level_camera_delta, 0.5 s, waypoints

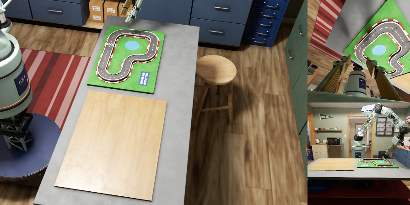R -85 1130 1659, -44 87 -21, 43 0 -90, 66. Camera 1262, 4 74 67, 100 -5 0

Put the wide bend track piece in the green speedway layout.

R515468507500500501500
